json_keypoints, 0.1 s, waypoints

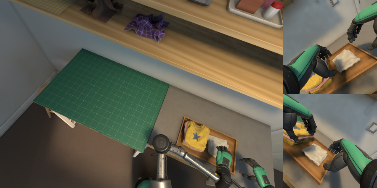R 512 -130 143, 27 33 -91, 84 38 39, 52, tips 15 13 124, 21 80 125, 4 80 125, -12 81 121, -28 83 109. L 494 5 148, 36 -11 -93, -93 1 -36, 52, tips 15 -13 124, 21 -81 125, 4 -80 125, -13 -81 122, -28 -84 109. Base. Camera 133 472 1007, 47 16 -87, 51 -85 12
{"right": {"points": [479.5, -169.0, 251.4, 481.4, -143.6, 128.7, 542.1, -116.1, 156.6], "thumb": [15.0, 13.2, 124.2], "index": [21.0, 80.4, 125.3], "middle": [3.8, 80.4, 125.3], "ring": [-12.4, 81.1, 121.3], "little": [-27.6, 83.1, 109.2]}, "left": {"points": [451.4, 17.9, 259.8, 460.3, 5.3, 135.4, 527.9, 4.6, 161.4], "thumb": [15.0, -13.2, 124.3], "index": [21.3, -80.9, 125.0], "middle": [3.5, -80.5, 125.0], "ring": [-12.7, -81.2, 121.6], "little": [-27.5, -83.8, 109.5]}, "base": [0.0, 0.0, 0.000]}

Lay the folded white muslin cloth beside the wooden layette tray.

{"right": {"points": [481.9, -175.4, 268.4, 480.4, -154.7, 144.5, 544.8, -127.3, 170.8], "thumb": [14.8, 12.1, 124.2], "index": [21.0, 81.9, 125.3], "middle": [3.9, 81.8, 125.3], "ring": [-12.4, 82.3, 121.3], "little": [-27.6, 84.3, 109.2]}, "left": {"points": [458.2, 27.6, 282.6, 456.8, 16.9, 157.1, 529.8, 15.3, 179.7], "thumb": [15.1, -10.8, 124.3], "index": [21.3, -82.0, 125.0], "middle": [3.6, -80.7, 124.9], "ring": [-12.7, -82.4, 121.6], "little": [-27.5, -84.8, 109.5]}, "base": [-0.2, -0.1, -0.001]}
